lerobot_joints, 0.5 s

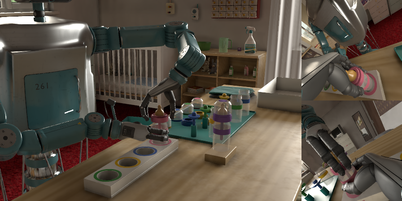R joints 44 3 -82 92 -30 -38 148, 421 234 874, 6 96 -26, 100 -7 -1, 48, tips 15 15 124, 21 78 125, 4 79 125. L joints 107 53 -107 97 130 -81 -97, 419 237 929, 0 1 -100, 67 74 0, 69, tips 15 -5 124, 21 -89 126, 4 -89 126. Torso joints 263. Base. Camera 1260 -578 1291, -71 66 -25, 68 73 -1
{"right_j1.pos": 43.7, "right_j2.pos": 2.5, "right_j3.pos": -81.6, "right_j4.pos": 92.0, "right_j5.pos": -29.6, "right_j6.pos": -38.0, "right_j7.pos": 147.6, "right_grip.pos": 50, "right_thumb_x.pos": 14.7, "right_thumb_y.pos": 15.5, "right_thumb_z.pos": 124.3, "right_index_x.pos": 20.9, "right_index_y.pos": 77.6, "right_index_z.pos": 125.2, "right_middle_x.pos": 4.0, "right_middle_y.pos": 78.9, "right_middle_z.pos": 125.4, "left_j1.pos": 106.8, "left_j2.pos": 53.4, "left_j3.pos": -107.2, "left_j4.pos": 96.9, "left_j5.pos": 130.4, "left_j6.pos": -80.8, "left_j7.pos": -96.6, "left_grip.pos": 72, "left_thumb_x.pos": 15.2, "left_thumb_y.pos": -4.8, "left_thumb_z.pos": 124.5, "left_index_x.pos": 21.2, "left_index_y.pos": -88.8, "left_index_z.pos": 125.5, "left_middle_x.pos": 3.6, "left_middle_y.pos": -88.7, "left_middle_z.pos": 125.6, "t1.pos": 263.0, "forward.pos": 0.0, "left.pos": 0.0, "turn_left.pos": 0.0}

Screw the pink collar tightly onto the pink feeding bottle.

{"right_j1.pos": 43.8, "right_j2.pos": 2.5, "right_j3.pos": -81.5, "right_j4.pos": 92.1, "right_j5.pos": -29.7, "right_j6.pos": -38.0, "right_j7.pos": 147.6, "right_grip.pos": 34, "right_thumb_x.pos": 19.5, "right_thumb_y.pos": 61.4, "right_thumb_z.pos": 106.3, "right_index_x.pos": 20.5, "right_index_y.pos": 46.5, "right_index_z.pos": 115.4, "right_middle_x.pos": 4.1, "right_middle_y.pos": 61.2, "right_middle_z.pos": 120.3, "left_j1.pos": 115.0, "left_j2.pos": 71.0, "left_j3.pos": -115.3, "left_j4.pos": 118.6, "left_j5.pos": 112.5, "left_j6.pos": -47.9, "left_j7.pos": -40.2, "left_grip.pos": 72, "left_thumb_x.pos": 14.9, "left_thumb_y.pos": -4.4, "left_thumb_z.pos": 124.5, "left_index_x.pos": 21.2, "left_index_y.pos": -88.6, "left_index_z.pos": 125.5, "left_middle_x.pos": 3.7, "left_middle_y.pos": -88.9, "left_middle_z.pos": 125.6, "t1.pos": 261.9, "forward.pos": 0.0, "left.pos": 0.0, "turn_left.pos": 0.0}
